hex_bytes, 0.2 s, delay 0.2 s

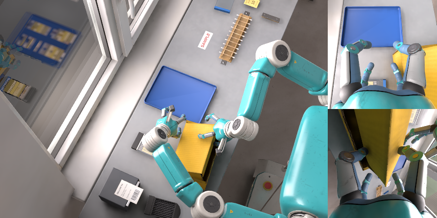R 128 1677 641, -45 85 28, -30 -44 85, 80, tips 0 -47 123, 49 0 123, 0 46 123, -47 0 123. L -11 1707 701, 31 71 63, 85 -50 15, 65, tips 0 40 123, 39 0 123, 0 -39 123, -40 0 123. Base. Camera 1808, -3 92 40, 100 3 0

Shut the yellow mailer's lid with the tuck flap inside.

7CB7C28208F77207C55FD80080480D80080080080080080080080080080E7E173582184A7ABABF80079A80078D800800800866800879800800800800800
